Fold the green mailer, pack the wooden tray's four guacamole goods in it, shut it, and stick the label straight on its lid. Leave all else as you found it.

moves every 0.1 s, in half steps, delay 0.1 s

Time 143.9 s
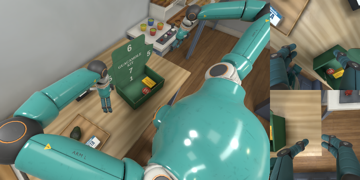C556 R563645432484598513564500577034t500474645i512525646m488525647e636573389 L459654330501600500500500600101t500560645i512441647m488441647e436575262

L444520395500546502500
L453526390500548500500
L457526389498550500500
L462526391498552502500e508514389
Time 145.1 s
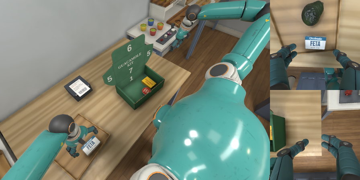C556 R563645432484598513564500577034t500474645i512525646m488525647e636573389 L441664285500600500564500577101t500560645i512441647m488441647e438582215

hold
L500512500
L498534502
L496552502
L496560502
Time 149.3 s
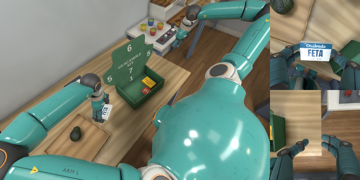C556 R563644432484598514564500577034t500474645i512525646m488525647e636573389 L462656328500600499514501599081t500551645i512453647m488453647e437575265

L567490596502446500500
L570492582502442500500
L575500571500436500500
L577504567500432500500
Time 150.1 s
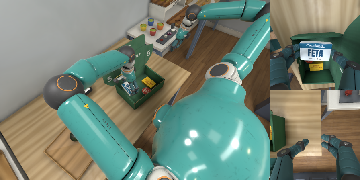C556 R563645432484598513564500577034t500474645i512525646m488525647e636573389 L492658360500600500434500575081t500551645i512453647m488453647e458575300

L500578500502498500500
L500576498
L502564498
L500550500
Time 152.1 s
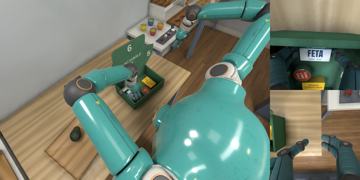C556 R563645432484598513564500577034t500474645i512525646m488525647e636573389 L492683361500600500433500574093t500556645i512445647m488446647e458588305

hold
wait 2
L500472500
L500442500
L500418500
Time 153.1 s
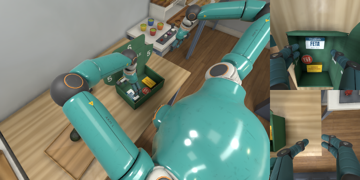C556 R563645432484598513564500577034t500474645i512525646m488525647e636573389 L490657359500600501439500579079t500548645i512452647m488453647e456573297

L443476453508574503500t500496500i500505500m500505500e443498431
L432494444509586505500t500501501i500504500m500504500e441506423
L430498442507590507500t500499500i500502500e444508417
L428500436507590507500t500497500i500503500m500503500e445514407
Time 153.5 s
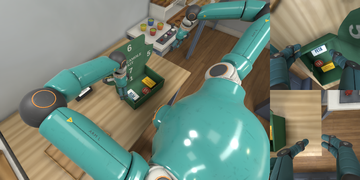C556 R563645432484598513564500577034t500474645i512525646m488525647e636573389 L477654348499600507496493600077t500549646i512454647m488455647e444573281

L421502431509588509500e450514394
L412506424511582511500t500496500m500502500e457512380
L408510418511576513500t500499500m500501500
L406516414511570515500t500496500i500505500m500504500
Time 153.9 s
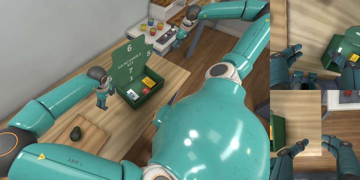C556 R563645432484598513564500577034t500474645i512525646m488525647e636573389 L458655331499599515555488583071t500545645i512457647m488457647e434577255

L406514416513566515500t500498500i500502500m500502500
L406516416511562515500t500499500i500499500m500499500
L404516417510562517500i500498500m500498500e513514380
L406516418510560519500
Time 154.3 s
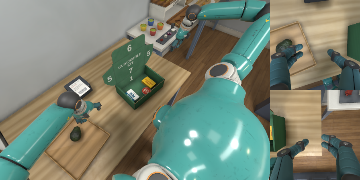C556 R563645432484598513564500577034t500474645i512525646m488525647e636573389 L437658313498597526588490547068t500543645i512458647m488458647e434582227

L410516420512558519500
L423512433510548517500
L443508453505534516500
L472504477503520510500
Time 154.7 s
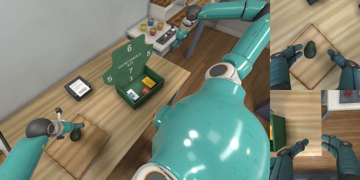C556 R563644432484598513564500577034t500474645i512525646m488525647e636573389 L421661299497594534599499513069t500544645i512458647m488457647e439585210

L491502493
hold
hold
L498514502
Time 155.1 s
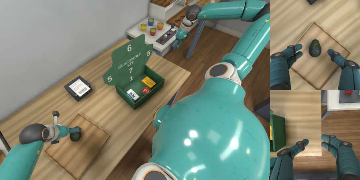C556 R563645432484598513564500577034t500474645i512525646m488525647e636573389 L420661298496594534600500510069t500544645i512458647m488457647e440585209

L496530502500502500500
L496540502
L498542500
L500542500
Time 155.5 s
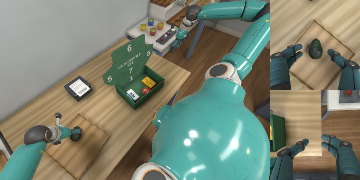C556 R563645432484598513564500577034t500474645i512525646m488525647e636573389 L419669298497594534600500509069t500544645i512458647m488457647e438587211

L500542500e489508515
L500542500e491506515
L500536500
L502524500
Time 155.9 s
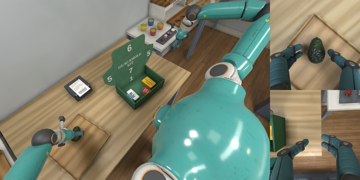C556 R563645432484598513564500577034t500474645i512525646m488525647e636573389 L419678298497594534600500509069t500544645i512458647m488457647e436589213

hold
hold
Lt500496500i500504500m500504500
Lt500495500i500505500m500505500
Lt500495500m500505500
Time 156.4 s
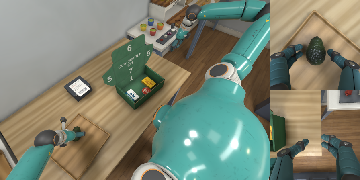C556 R563645432484598513564500577034t500474645i512525646m488525647e636573389 L419679298497594534600500509064t500541645i512460647m488460647e436590214

Lt500495500i500505500m500505500
Lt500495500i500505500m500505500
Lt500495500i500505500m500505500
Lt500501500i500505500m500505500
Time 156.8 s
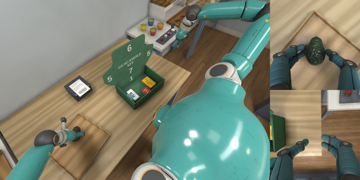C556 R563645432484598513564500577034t500474645i512525646m488525647e636573389 L420679298497594534600500509054t500536646i512465647m488465647e436590214

L498500500i500505500m500505500
Li500505500m500501500
Li500505500
Li500505500m500499500
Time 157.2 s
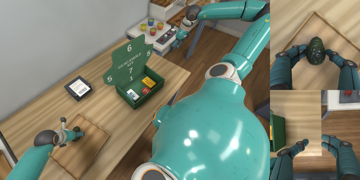C556 R563645432484598513564500577034t500474645i512525646m488525647e636573389 L419679298497594534600500509052t500538646i512471647m488467647e436590214

Li500505500
Li500502500
Lt500496499i500502499m500503499
Lt500493499i500504499m500505499
hold
Li500505499m500504500
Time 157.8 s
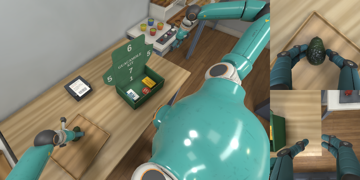C556 R563645432484598513564500577034t500474645i512525646m488525647e636573389 L419679298497594534600500509048t500537645i512474647m488469647e436590214

hold
Li500505499m500504500
L500496500t500494500
L500476500
L500452500
L500436500
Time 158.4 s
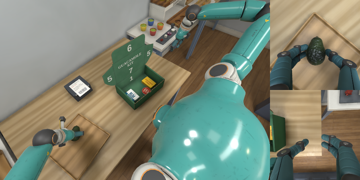C556 R563645432484598513564500577034t500474645i512525646m488525647e636573389 L419674298497594534600500509046t500536646i512474647m488470647e437588212

L504436502t500494499i500505499m500506499
L528448517496496498500t500495499i500504500m500506499
L556464541494490497500t500496499i500504499m500505499
L580474561494486497500t500498501i500501501m500502501e481486558
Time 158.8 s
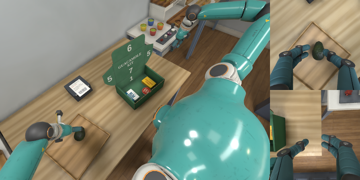C556 R563645432484598513564500577034t500474645i512525646m488525647e636573389 L425662302496595532599499513034t500529645i512480646m488476646e437585213

L561486547496490498500t500497501i500503501m500503501e486484547
L524496518t500497501m500503501e494494521
Lt500495500i500504500m500505500
Lt500495500i500505500m500505500
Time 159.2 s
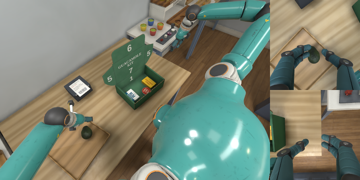C556 R563645432484598513564500577034t500474645i512525646m488525647e636573389 L433661308495595530599499517027t500525646i512483647m488479647e435583220

Lt500495500i500505500m500505500
Lt500495500i500505500m500505500
Lt500495500i500505500m500505500
Lt500495500i500505500m500505500
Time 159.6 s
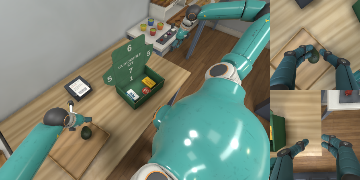C556 R563645432484598513564500577034t500474645i512525646m488525647e636573389 L433660308496595530599499517016t500519646i512488647m488485647e436583219

Lt500495500i500505500m500505500
Lt500499500i500499500m500499500
Lt500509500i500485500m500488500
Lt500518500i500476500m500479500
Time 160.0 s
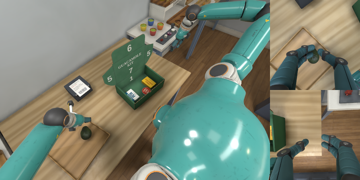C556 R563645432484598513564500577034t500474645i512525646m488525647e636573389 L433661308496595530599499517014t500518646i512488647m488485647e436583219

Lt500525500i500470500m500474500
Lt500520500i500477500m500479500
hold
hold
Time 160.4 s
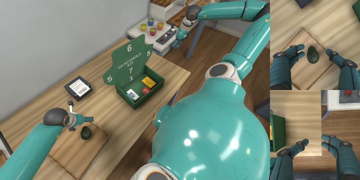C556 R563645432484598513564500577034t500474645i512525646m488525647e636573389 L433661308496595530599499517065t500542646i512460647m488460647e436583219

hold
Lt500501500
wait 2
L501502486502490502500
L501504470504480502500
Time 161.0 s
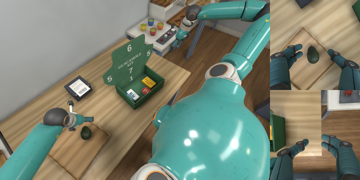C556 R563645432484598513564500577034t500474645i512525646m488525647e636573389 L433661308495595530598499518069t500544646i512458647m488458647e436583219

L503504464504476502500
L501504468504478502500
L500504480502486502500
hold
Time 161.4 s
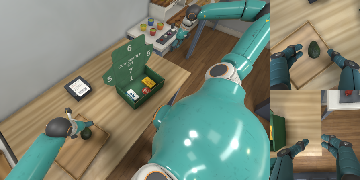C556 R563645432484598513564500577034t500474645i512525646m488525647e636573389 L433661301488594532594500534069t500544646i512458647m488458647e439584211

hold
hold
hold
L500514498500490500500
L500530496502482500500
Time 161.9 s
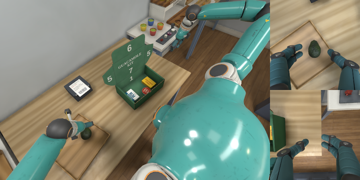C556 R563645432484598513564500577034t500474645i512525646m488525647e636573389 L433663301487594531593501537069t500544646i512458647m488458647e438584212

L500540498
L500542500500496500500
L500542500
L500542500
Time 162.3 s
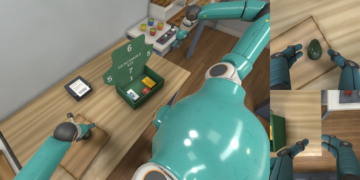C556 R563645432484598513564500577034t500474645i512525646m488525647e636573389 L433672300485594531591500542069t500544646i512458647m488458647e437587214

L500542500
L500536500
L500520500
L500506500
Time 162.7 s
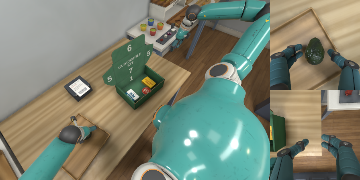C556 R563645432484598513564500577034t500474645i512525646m488525647e636573389 L433679300485594531591500542069t500544646i512458647m488458647e435590216

L500500500
Lt500496500i500504500m500504500
Lt500495500i500505500m500505500
hold
Lt500495500i500505500m500505500
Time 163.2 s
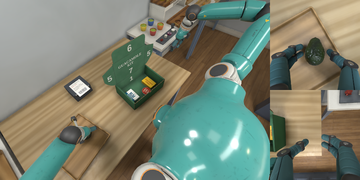C556 R563645432484598513564500577034t500474645i512525646m488525647e636573389 L433679300485594531591501542061t500540646i512461647m488462647e435590216

Lt500495500i500505500m500505500
Lt500495500i500505500m500505500
Lt500495500i500505500m500505500
Lt500495500i500505500m500501500
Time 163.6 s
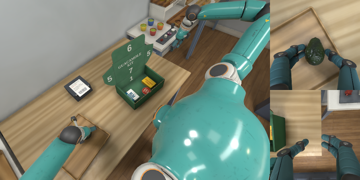C556 R563645432484598513564500577034t500474645i512525646m488525647e636573389 L433679300485594531591501542051t500535646i512467647m488466647e435590216

Lt500499500i500506500
Li500506500
Li500506499
Lt500495499i500502499m500503499
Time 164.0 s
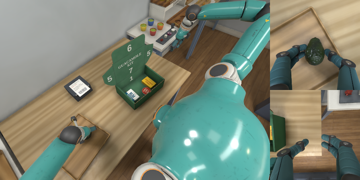C556 R563645432484598513564500577034t500474645i512525646m488525647e636573389 L433679300485594531591501542049t500535646i512471647m488465647e435590216

Lt500491498i500503499m500506499
Lt500489498i500504499m500506499
Li500505499
Li500506499m500507499
hold
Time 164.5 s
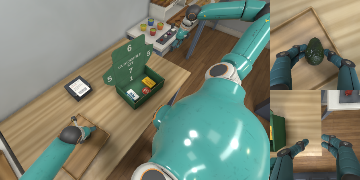C556 R563645432484598513564500577034t500474645i512525646m488525647e636573389 L433679300485594531591501542046t500532646i512471647m488466647e435590216

hold
L500474500e505482493
L500448500
L500436500
L506438503
